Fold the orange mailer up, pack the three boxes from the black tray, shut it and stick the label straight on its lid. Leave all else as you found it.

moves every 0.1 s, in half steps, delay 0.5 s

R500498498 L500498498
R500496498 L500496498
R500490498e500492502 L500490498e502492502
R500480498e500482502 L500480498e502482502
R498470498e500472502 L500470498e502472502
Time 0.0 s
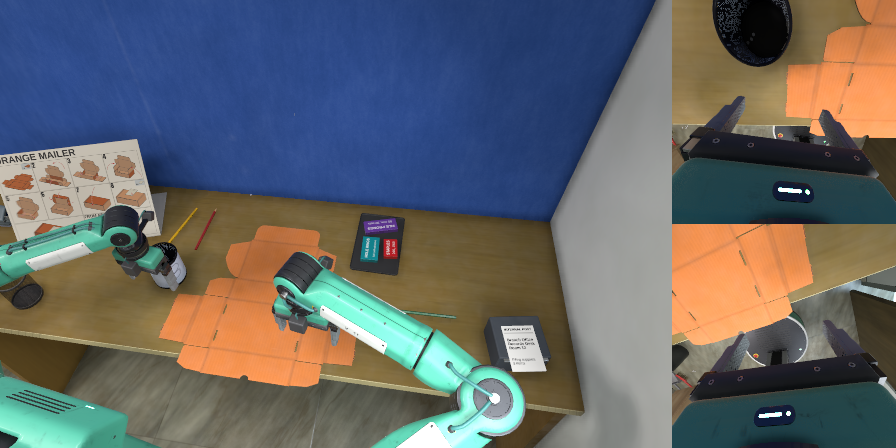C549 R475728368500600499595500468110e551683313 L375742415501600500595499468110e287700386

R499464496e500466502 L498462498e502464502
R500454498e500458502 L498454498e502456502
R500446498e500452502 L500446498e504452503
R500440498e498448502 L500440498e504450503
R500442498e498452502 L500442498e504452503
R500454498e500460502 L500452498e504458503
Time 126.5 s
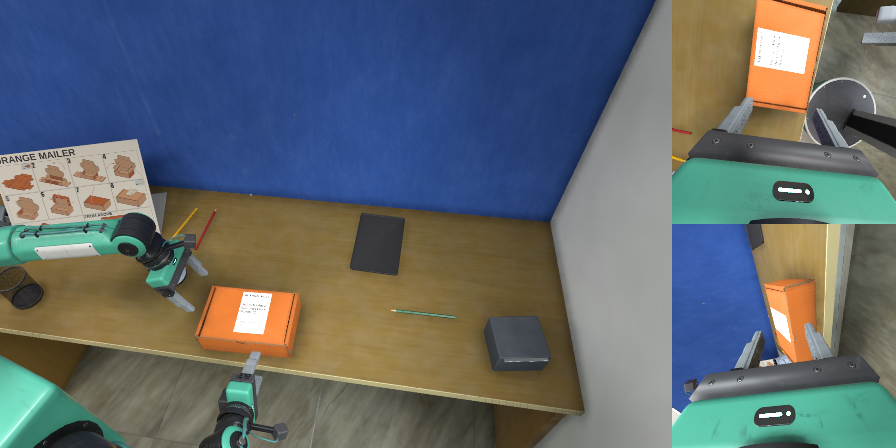C549 R446746358512540591495591460060e457718218 L409729399537593495487500401090e296685399

done
